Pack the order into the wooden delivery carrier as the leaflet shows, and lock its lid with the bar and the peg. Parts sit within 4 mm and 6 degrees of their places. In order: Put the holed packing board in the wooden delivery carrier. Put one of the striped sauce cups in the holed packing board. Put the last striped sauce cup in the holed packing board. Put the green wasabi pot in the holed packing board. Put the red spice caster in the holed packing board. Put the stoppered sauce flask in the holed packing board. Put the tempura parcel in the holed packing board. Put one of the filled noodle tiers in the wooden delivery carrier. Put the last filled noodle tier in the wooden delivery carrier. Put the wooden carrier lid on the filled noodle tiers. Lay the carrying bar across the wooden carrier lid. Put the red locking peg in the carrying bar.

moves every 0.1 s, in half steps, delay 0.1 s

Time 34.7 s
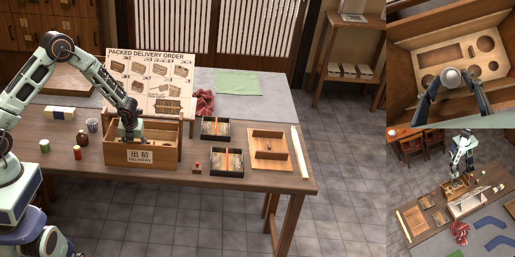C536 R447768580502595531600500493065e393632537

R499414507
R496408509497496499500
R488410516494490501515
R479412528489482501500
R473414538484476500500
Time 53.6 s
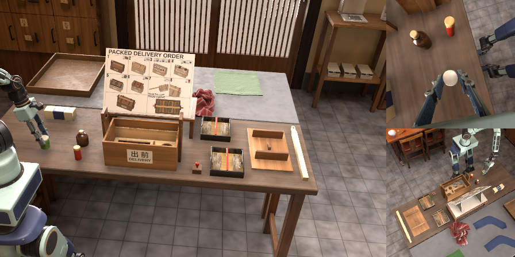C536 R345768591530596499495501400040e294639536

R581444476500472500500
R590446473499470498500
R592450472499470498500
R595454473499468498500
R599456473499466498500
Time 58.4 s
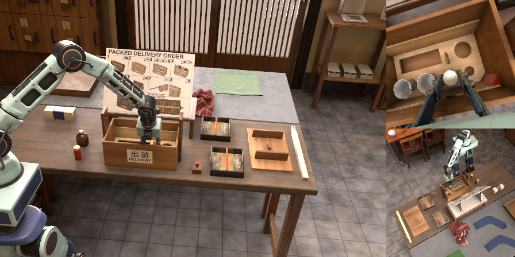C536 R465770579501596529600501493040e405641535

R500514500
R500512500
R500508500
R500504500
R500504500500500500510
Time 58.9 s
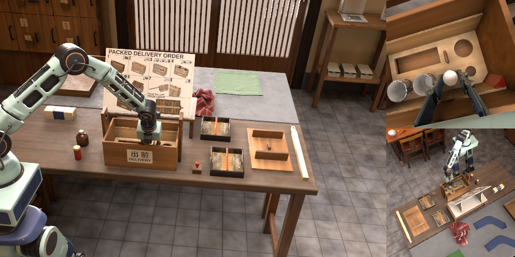C536 R465773579501596529600501493040e407644535

R500504500500500500508
hold
hold
hold
hold
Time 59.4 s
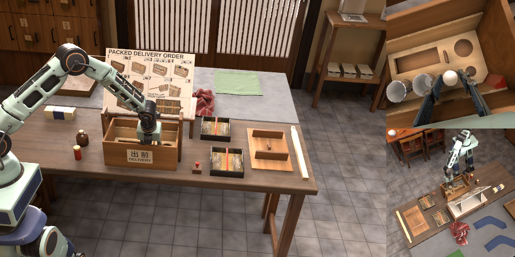C536 R465774579501596529600501493049e407644535

R500476500
R501452502
R499430503
R498420505
R495426503500498500500
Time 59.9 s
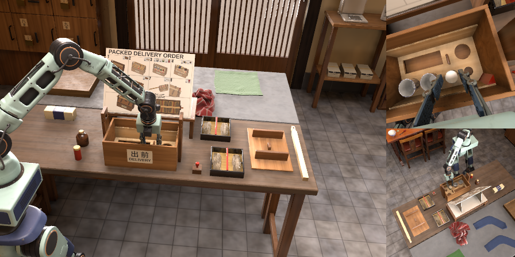C536 R465763579501596529600501493049e404639534

R487436500500494500500
R464448497498486501500
R442456490498478501503e460458485
R422464486500470500500
R406470483501464502500
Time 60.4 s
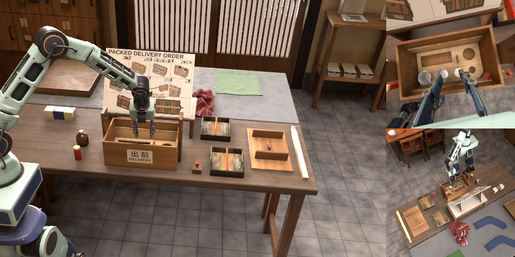C536 R453746578497596529600500509052e392625528

R403480480501462502500
R403488480501462502500
R403494480498462501500
R403498480498462501500
R403502480499462503500
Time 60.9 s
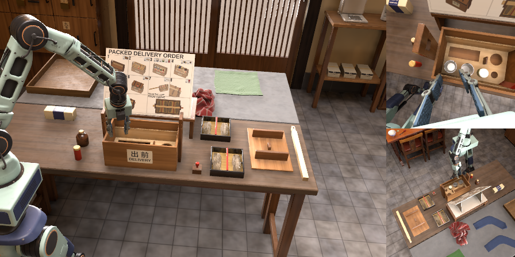C536 R429743573488596527592500540052e383616521

R405504484501462502500
R400506493501462502500
R401508502499462503500
R403514514499464503500
R411522526499466503500
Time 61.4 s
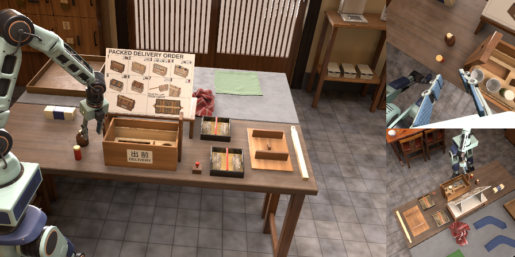C536 R400745571478595521570500572052e374611516

R425526530501472502500
R440528528501478502500
R463534520500486500500
R482540512500494500500
R489536506
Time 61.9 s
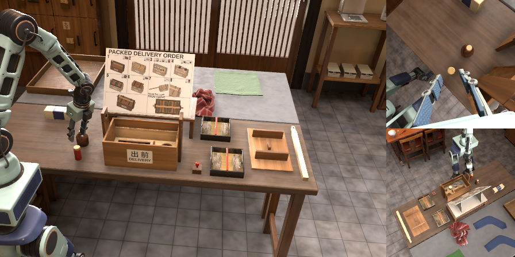C536 R387752577475595517556500583052e374613522

R496524502
R498512501
hold
hold
hold
hold
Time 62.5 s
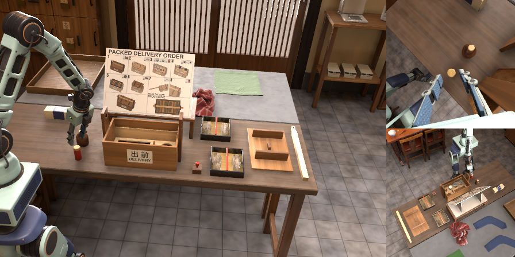C536 R385757578474595517556500583052e377616526

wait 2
R498522501e505512518
R496544505
R494550506
R496544505
R496538505
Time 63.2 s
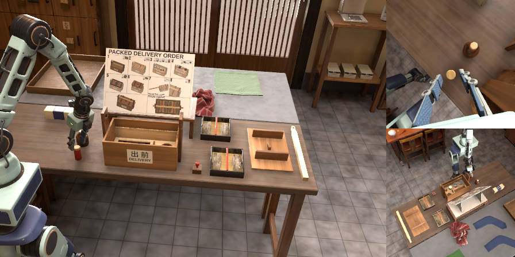C536 R385765579474595517556501583052e380620531

R496532502
R498522501
R498514501
R498506501
hold
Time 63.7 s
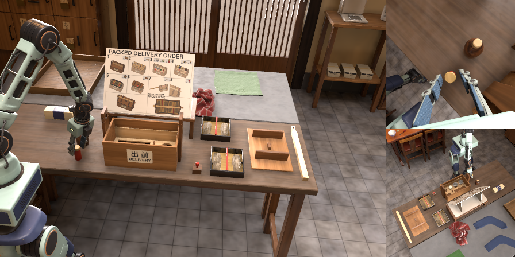C536 R384772579474595517556501583052e385625535

hold
R500500500500500500460
R500500500500498500460
R500500500500498500460
R500500500500500500461
hold
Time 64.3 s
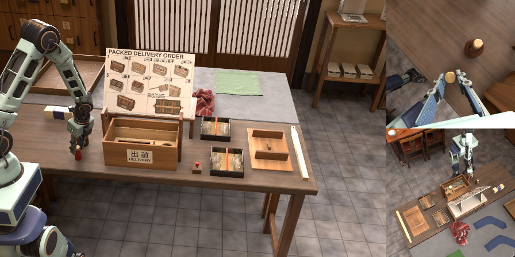C536 R384772579474595517555500583029e385625535

hold
hold
hold
R500478500
R504452498500502500500
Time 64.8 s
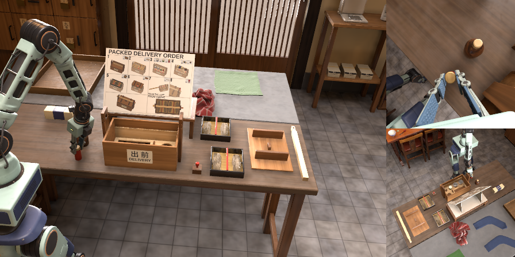C536 R384772579474595517556500583028e385625535

R514430492500508500500
R527418487500512500500
R545412482498518501500
R556414477498524501500
R564418476498526501500
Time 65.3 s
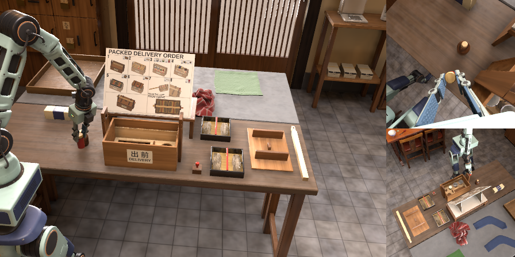C536 R391751576477595520565500576028e375614523

R568422479499528503500
R574434485500528500500
R577448490500526500500
R585466501498526501500
R595484512500528500500
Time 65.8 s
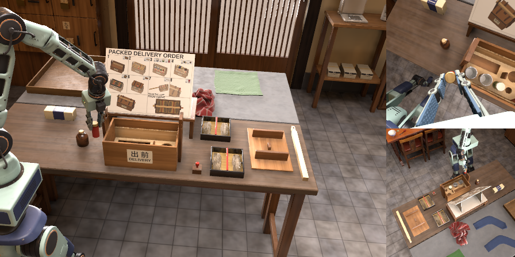C536 R414732572483595525584501555028e372609513

R602500520500530500500
R605508525500532500500
R606516524501530497500e546536543
R607524521501530497500
R604530516501530497500
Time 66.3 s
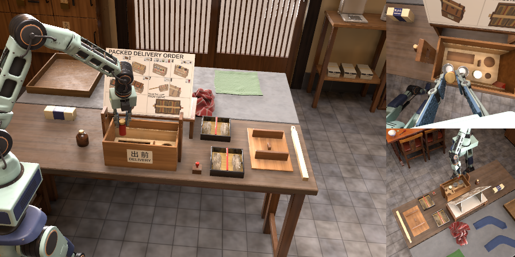C536 R439734577489595528595502532028e382616520

R605534509501530497500
R603538505501528497500
R601542502501526497500
R593546499501524497500
R580548497503522496500
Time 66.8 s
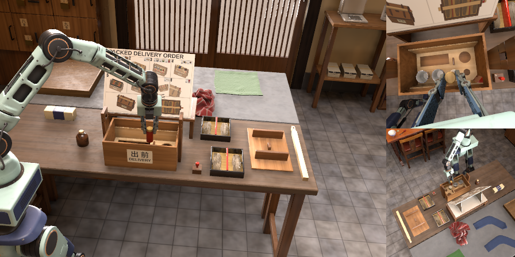C536 R467744579496595530600502507028e398630529

R566550496503520496500
R548548496502514499500
R529546498500508500500
R513540500501504497500
R504530500501502497500
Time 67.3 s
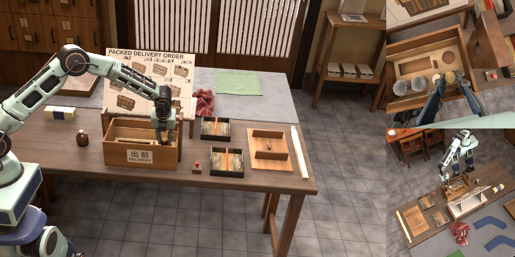C536 R481758578501595531600501493028e410644532

R501520497
R500510500
hold
hold
hold
hold
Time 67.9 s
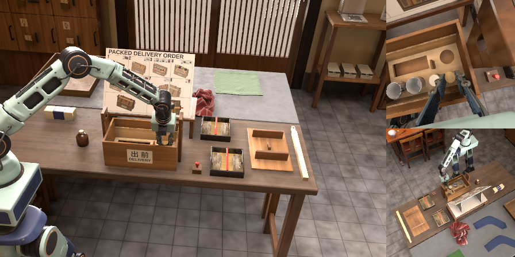C536 R481761578502595531600501493028e410645532

hold
R500506500
R500514500
R500518500
R500516500
R500514500
R500512500
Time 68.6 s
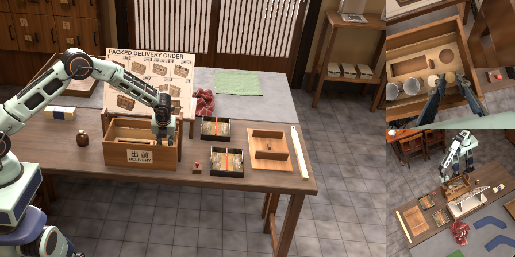C536 R481765578501595531600501493028e412647532

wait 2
R500500500
hold
R500502500
R500510500
R500518500
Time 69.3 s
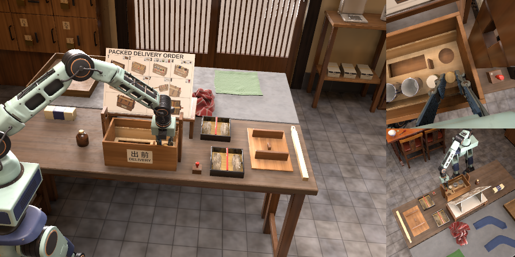C536 R481766578502595531600501493028e412647533

R500520500e502512508
R500516500
R500512500
R500508500
hold
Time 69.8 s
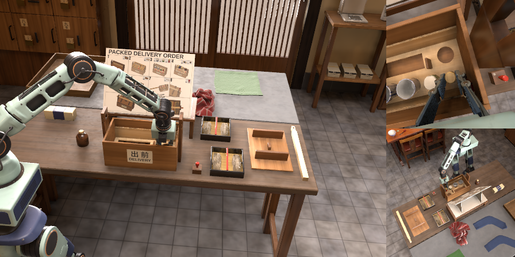C536 R481771578502595531600501493028e413650534

R500504500500500500510
hold
hold
hold
hold
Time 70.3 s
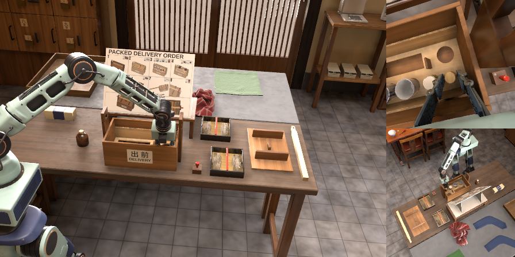C536 R481771578502595531600501493038e413650534

hold
R500478500
R499452503
R500428504
R498418505
R491422505500504500500
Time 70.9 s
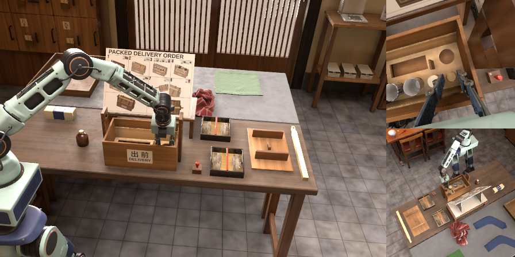C536 R481760579502595531600500493038e409643532

R479436507500510500500
R458442514498520501500
R439442517498528501540
R426444522501534502500
R422448524501538502500
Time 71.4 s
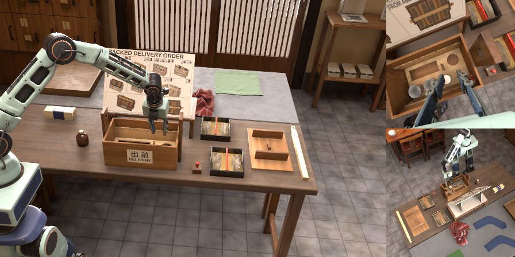C536 R470742582507595530597500476043e393628532

R421454527498538501500e407454510
R420456528498538501500e407462510
R420458528498538501500e411466503
R420460525499538503500e415472499
R422460524499538503500e417478498
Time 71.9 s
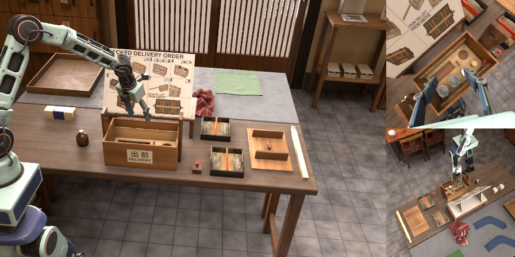C536 R451731588517595526584500446078e373619533

R420462525498538501500
R419464526498538501500
R416468525498540501500
R414476522500540500500
R413486520500538500500
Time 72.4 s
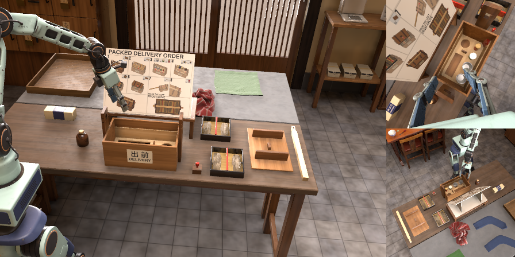C536 R429720595525595519559500420078e351614531

R410498519498538501500
R410512519498538501500e428518519
R413530520498538501500e427530529
R417548520500538500500e432538537
R423564522500538500500e435548544
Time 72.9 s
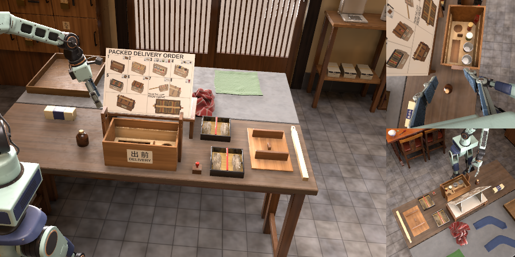C536 R405721600530595508528500404078e331617534

R427574521498538501500e440556549
R431580520499536503500e446562548
R434586520501534502500e450566546
R443584517500530500500e460564540
R455578513500524500500e471556534
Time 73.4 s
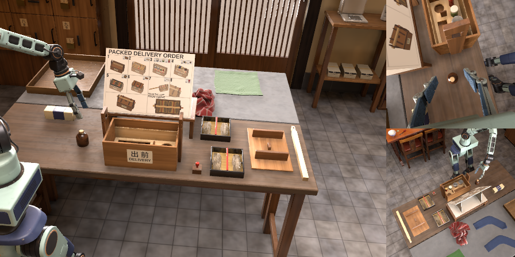C536 R385742606531595497492499400078e315633547

R475566509501516502500
R493556504
R503542501
R502528499
R502512499502500499500
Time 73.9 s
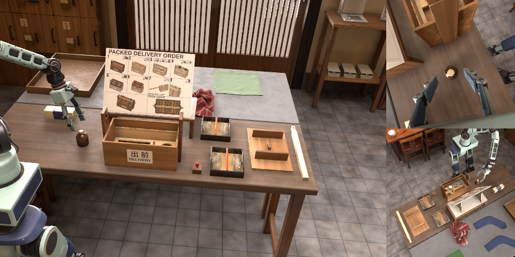C536 R379759608530595493479499402078e311645555

hold
R500500500
hold
hold
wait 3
R504522500
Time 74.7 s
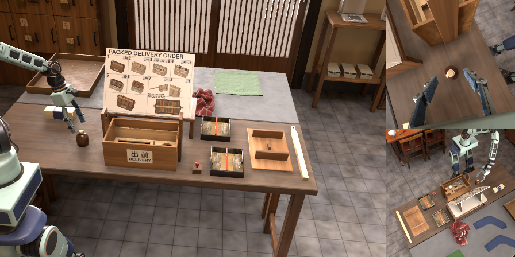C536 R379761607531595493479500402078e311645555

R509542500
R509550500
R508546498
R504540498501500502500
R504532500
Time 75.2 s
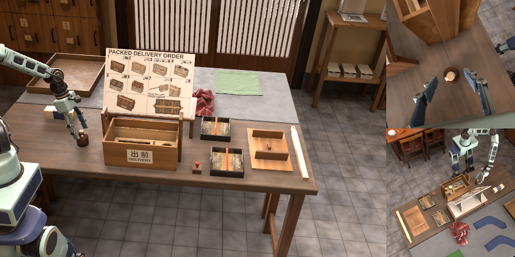C536 R381770607531595493479499402078e313651559

R504522500
R502514499500500500500
hold
R500502500
hold
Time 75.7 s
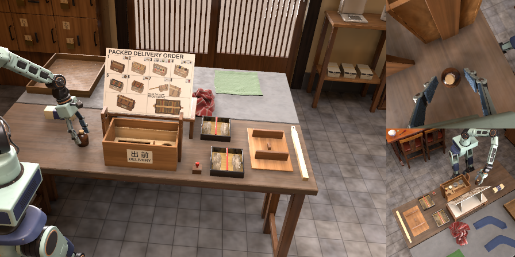C536 R382776607530595493479500402078e314653561

hold
R500500500500500500460
R500500500500500500460
R500500500500500500460
R500500500500500500460
R500500500500500500460
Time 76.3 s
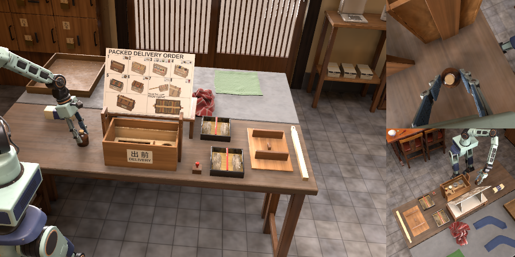C536 R382776607530595493479500402055e314653561

R500500500500500500490
R500500500500500500490
R500500500500500500490
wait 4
R500478500
R503454501
R517428507500494500500
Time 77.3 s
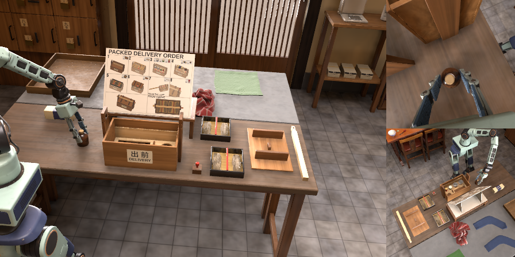C536 R382775607530595493479499402055e314652561

R532416512500488500500
R548408522500484500500
R559410525500482500500e537464489
R567414527500478500500
R568420529500476500500
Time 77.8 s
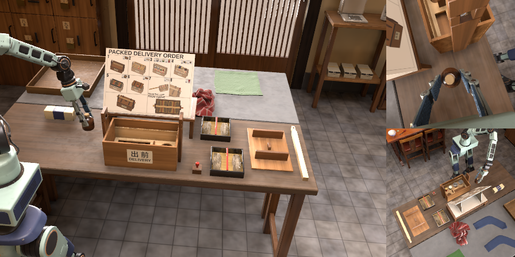C536 R392753611530595497490500400055e320641556

R574424528500476500500
R580430525500474500500
R582446517502474499500
R582462508502476499500
R586482490501474497500
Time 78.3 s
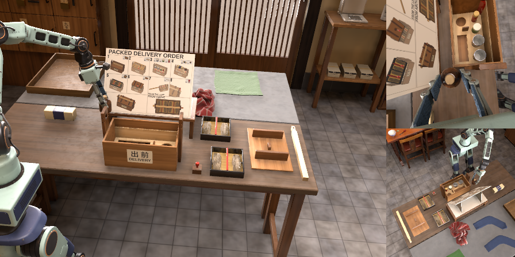C536 R412734618529595504514500401055e336634555

R590496473502472499500
R593506458502472499500
R594512451500474500500
R594518446500472500500
R589522447500472500500
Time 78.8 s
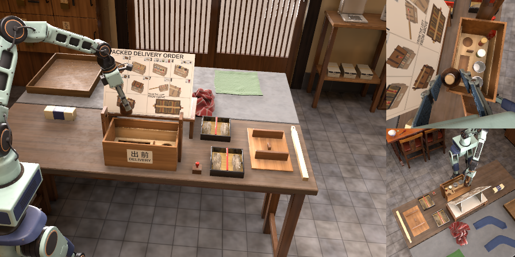C536 R437733610528595511539500408055e355629551

R590526448500472500500e578504485
R591532455502474499500
R591542466502474499500
R590548476500474500500
R581554485500478500500
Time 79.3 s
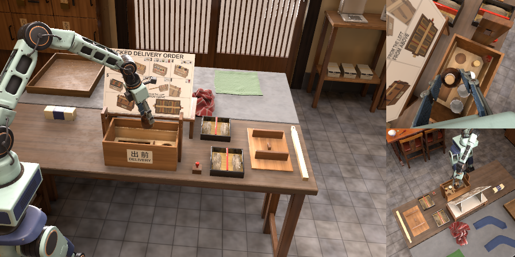C536 R462742598523595519561500421055e378632547

R571558493501482497500
R555556500501484497500
R539552504500488500500
R523548505502494499500
R510540506501498497500
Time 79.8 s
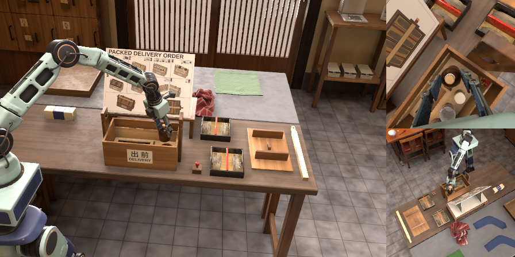C536 R480757596519596522573501432055e398645547

R502528504
R499518503
R498508501
hold
hold
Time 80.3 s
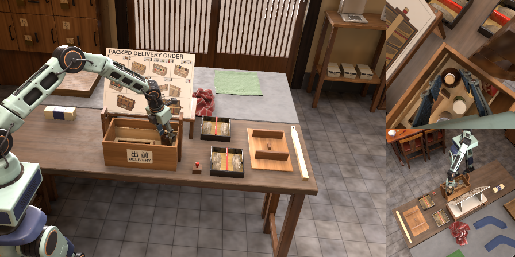C536 R481765597520595522574500433055e400650548

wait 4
R502506499
R502514499
R500518500
R500516500
R500514500
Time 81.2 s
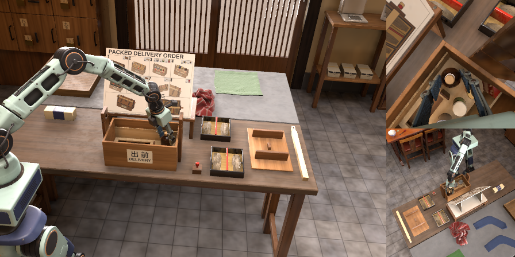C536 R481767597520595522574500433055e401652548

R500512500
hold
R499502498
hold
hold
